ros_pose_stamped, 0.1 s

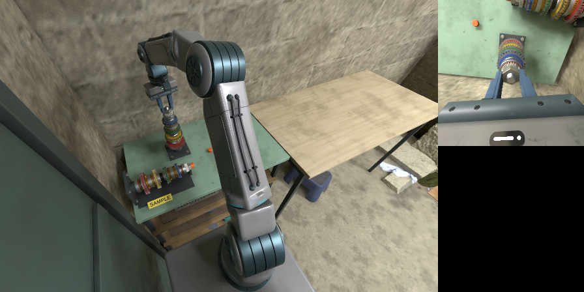R 648 55 273, 0 -1 -100, -21 98 -1, 29. Camera -6 118 745, 60 -28 -75, -42 -91 0
pose: {position: {x: 0.6476, y: 0.0552, z: 0.2728}, orientation: {x: -0.106, y: 0.994, z: -0.003, w: 0.001}}
gripper: {position: 0.0291}

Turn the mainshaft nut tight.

pose: {position: {x: 0.6477, y: 0.0551, z: 0.2729}, orientation: {x: 0.118, y: 0.993, z: 0.001, w: 0.003}}
gripper: {position: 0.0151}
